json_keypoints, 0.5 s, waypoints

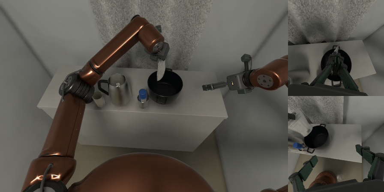R 563 -318 293, 54 21 -82, 36 -93 0, 138. L 718 -53 311, 57 -23 -79, -38 -93 0, 2. Camera 75 4 849, 58 4 -81, 6 -100 0
{"right": {"points": [498.2, -342.8, 390.8, 534.2, -244.4, 292.5, 591.3, -391.7, 292.9]}, "left": {"points": [649.3, -25.4, 405.7, 713.8, -63.2, 311.2, 721.9, -43.3, 311.3]}}

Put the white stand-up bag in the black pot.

{"right": {"points": [499.0, -342.4, 391.7, 534.0, -244.3, 292.7, 590.9, -391.7, 292.8]}, "left": {"points": [639.3, -59.8, 378.6, 703.1, -98.8, 284.2, 711.2, -80.5, 284.3]}}
